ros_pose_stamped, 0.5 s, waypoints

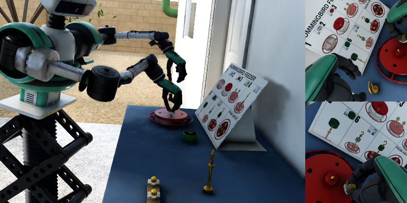R 498 185 77, 4 2 -100, 98 17 4, 6, tips 16 34 125, 24 56 125, 6 55 125, -10 43 56, -22 42 51. L 464 384 164, 1 0 -100, -94 35 -1, 34, tips 15 -22 125, 23 -71 126, 6 -72 126, -10 -40 66, -21 -39 60. Base. Camera 729 -1071 463, -24 93 -27, 96 26 7
right_pose: {position: {x: 0.4978, y: 0.1848, z: 0.0773}, orientation: {x: 0.643, y: 0.765, z: 0.021, w: 0.006}}
right_gripper: {position: 0.0063}
right_thumb: {thumb_x: 0.0156, thumb_y: 0.0342, thumb_z: 0.1246}
right_index: {index_x: 0.0240, index_y: 0.0561, index_z: 0.1252}
right_middle: {middle_x: 0.0059, middle_y: 0.0548, middle_z: 0.1253}
right_ring: {ring_x: -0.0102, ring_y: 0.0428, ring_z: 0.0562}
right_little: {little_x: -0.0218, little_y: 0.0417, little_z: 0.0512}
left_pose: {position: {x: 0.4639, y: 0.3842, z: 0.1644}, orientation: {x: -0.571, y: 0.821, z: -0.001, w: 0.003}}
left_gripper: {position: 0.0340}
left_thumb: {thumb_x: 0.0151, thumb_y: -0.0224, thumb_z: 0.1247}
left_index: {index_x: 0.0234, index_y: -0.0711, index_z: 0.1257}
left_middle: {middle_x: 0.0057, middle_y: -0.0716, middle_z: 0.1258}
left_ring: {ring_x: -0.0098, ring_y: -0.0400, ring_z: 0.0662}
left_little: {little_x: -0.0211, little_y: -0.0387, little_z: 0.0598}
base: {forward: 0.0000, left: 0.0000, turn_left: 0.000}

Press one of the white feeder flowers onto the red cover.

right_pose: {position: {x: 0.5018, y: 0.1830, z: 0.0675}, orientation: {x: 0.644, y: 0.765, z: 0.019, w: 0.001}}
right_gripper: {position: 0.0000}
right_thumb: {thumb_x: 0.0150, thumb_y: 0.0472, thumb_z: 0.1207}
right_index: {index_x: 0.0227, index_y: 0.0508, index_z: 0.1232}
right_middle: {middle_x: 0.0055, middle_y: 0.0469, middle_z: 0.1214}
right_ring: {ring_x: -0.0106, ring_y: 0.0423, ring_z: 0.0557}
right_little: {little_x: -0.0211, little_y: 0.0408, little_z: 0.0519}
left_pose: {position: {x: 0.4637, y: 0.3840, z: 0.1647}, orientation: {x: -0.571, y: 0.821, z: -0.001, w: 0.003}}
left_gripper: {position: 0.0338}
left_thumb: {thumb_x: 0.0150, thumb_y: -0.0226, thumb_z: 0.1247}
left_middle: {middle_x: 0.0057, middle_y: -0.0717, middle_z: 0.1257}
left_ring: {ring_x: -0.0098, ring_y: -0.0400, ring_z: 0.0656}
left_little: {little_x: -0.0209, little_y: -0.0387, little_z: 0.0598}
base: {forward: 0.0001, left: -0.0001, turn_left: 0.000}
